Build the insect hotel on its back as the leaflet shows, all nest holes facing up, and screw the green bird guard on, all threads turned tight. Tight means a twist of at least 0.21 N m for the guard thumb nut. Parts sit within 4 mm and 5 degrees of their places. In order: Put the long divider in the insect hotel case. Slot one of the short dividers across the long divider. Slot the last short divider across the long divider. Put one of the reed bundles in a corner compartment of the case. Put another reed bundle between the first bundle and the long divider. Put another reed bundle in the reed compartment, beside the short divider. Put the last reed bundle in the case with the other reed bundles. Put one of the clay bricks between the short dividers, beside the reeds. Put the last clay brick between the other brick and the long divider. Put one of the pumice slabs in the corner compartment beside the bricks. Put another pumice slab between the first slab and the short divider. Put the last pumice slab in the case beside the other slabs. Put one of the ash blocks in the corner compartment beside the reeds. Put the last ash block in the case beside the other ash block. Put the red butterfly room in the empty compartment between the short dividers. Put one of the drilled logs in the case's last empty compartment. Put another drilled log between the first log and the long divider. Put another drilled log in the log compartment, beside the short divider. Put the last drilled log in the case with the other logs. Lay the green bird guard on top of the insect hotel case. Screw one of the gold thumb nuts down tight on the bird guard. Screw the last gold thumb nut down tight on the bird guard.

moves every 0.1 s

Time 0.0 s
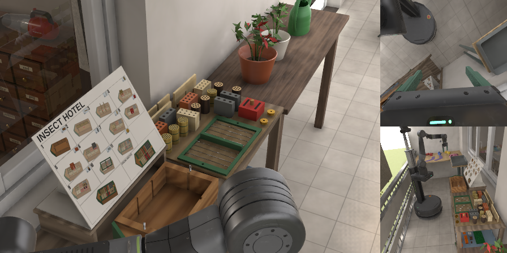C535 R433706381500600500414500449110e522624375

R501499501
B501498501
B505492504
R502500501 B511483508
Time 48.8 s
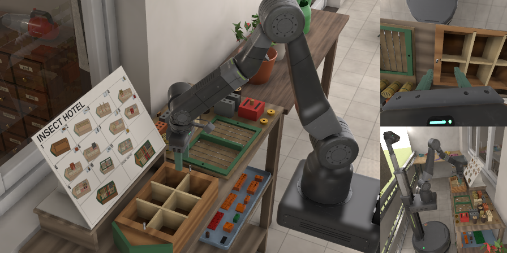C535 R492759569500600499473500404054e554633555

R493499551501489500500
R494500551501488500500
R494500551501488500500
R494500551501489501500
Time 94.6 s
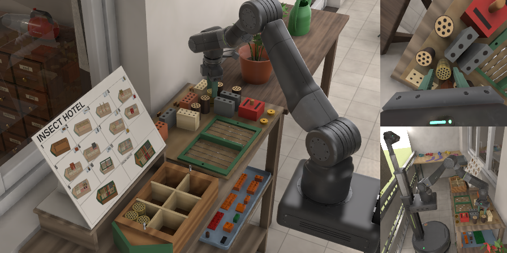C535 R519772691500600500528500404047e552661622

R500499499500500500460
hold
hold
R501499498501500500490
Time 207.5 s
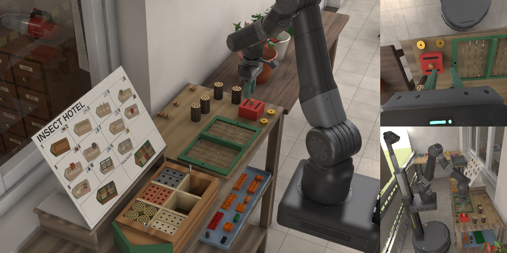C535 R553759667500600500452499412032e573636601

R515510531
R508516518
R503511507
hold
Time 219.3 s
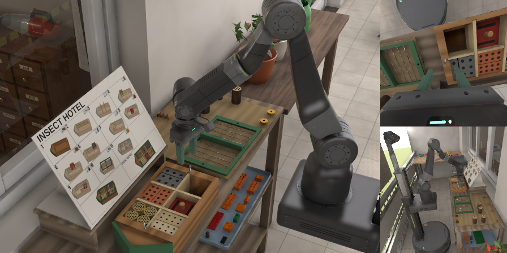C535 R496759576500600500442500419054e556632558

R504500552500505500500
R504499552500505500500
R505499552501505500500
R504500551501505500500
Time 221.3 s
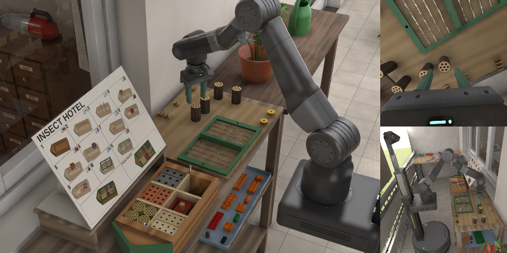C535 R504764666500600500420500441054e547651605

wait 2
R500499498
hold
R500499498
hold
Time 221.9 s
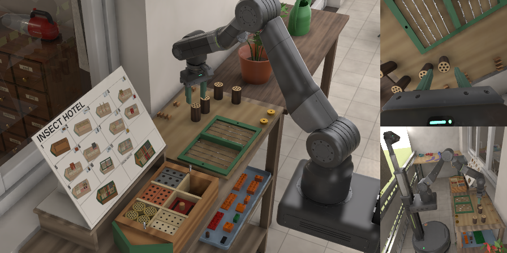C535 R503764666500600500420500441054e547651605

hold
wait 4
R500508499
R500517499
R501519499
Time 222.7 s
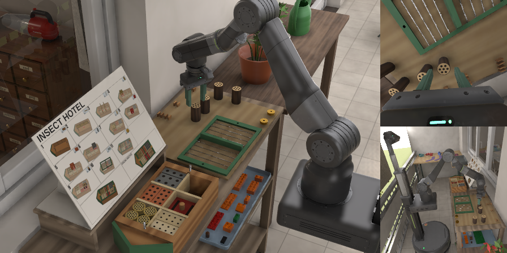C535 R503768666500600500420500441054e546652606

R501514499500501500500
R501507499
R501502499500500500500
hold
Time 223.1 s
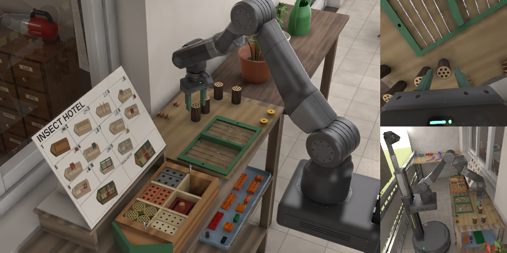C535 R503773666500600500419500441054e544654607

R500499499500500500460
R500499499500500500460
R501499499500500500460
R501499499500500500460
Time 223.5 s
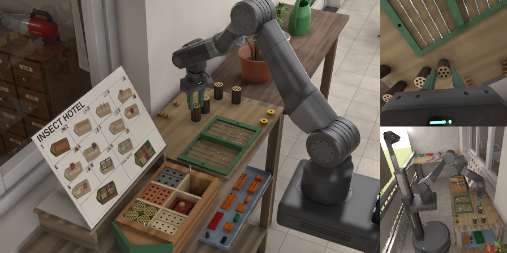C535 R503772666500600500419500441036e544654607

hold
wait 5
R500486499
R500471499
R501457498
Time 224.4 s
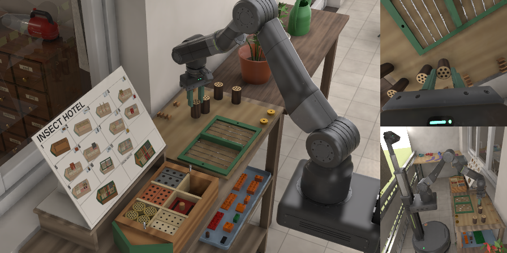C535 R503767666500600500419500441036e546652606

R501451497
R501451490501499500500
R501458480501497499500
R502474464502496499500
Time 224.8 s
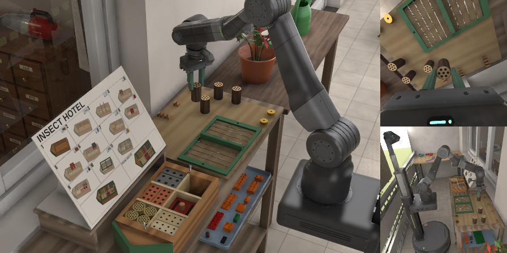C535 R503746661500600501420501439036e553643597

R502490452502495499500
R503498447502494498500
R503500447502494498500
R503499448503494498500
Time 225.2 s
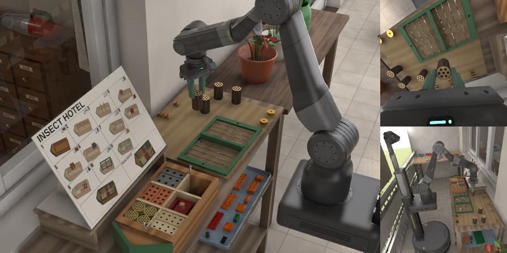C535 R504744640502600505426505433036e558635583

R503499447503493498500
R503499447502493498500
R503499447502494498500
R502499448502494498500
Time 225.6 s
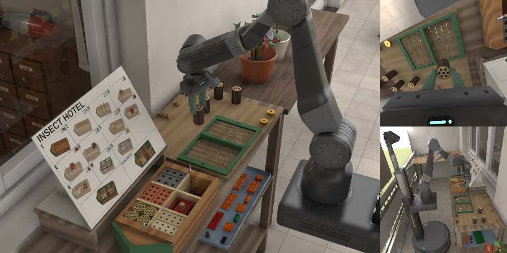C535 R505744619505599509432510427036e564630570

R503499448502494498500
R503500448502494498500
R503499447501494498500
R503499448501494498500
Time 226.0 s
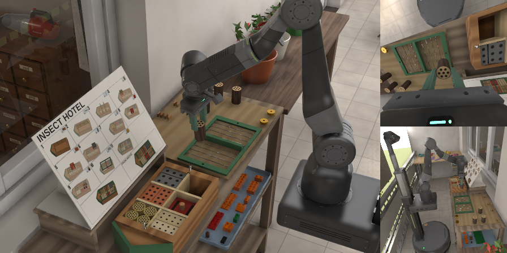C535 R506744596507599514440515422036e568627560

R503499448502494498500
R503500448502494498500
R503500448501494497500
R502499448501494497500
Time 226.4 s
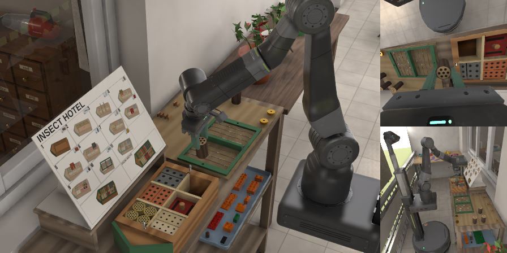C535 R507744573509598518448520417036e571627552

R502500450501495498500
R502507461501496498500
R501514475500497498500
R500519488
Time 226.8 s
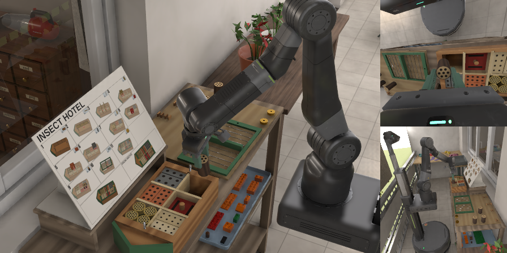C535 R507747553511597521456524414036e568628545

R500519497
R501511500
R501503501
hold
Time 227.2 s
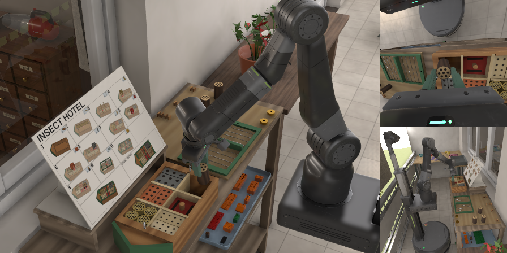C535 R507752552511597521456524413036e565629544

hold
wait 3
R501500502
hold
hold
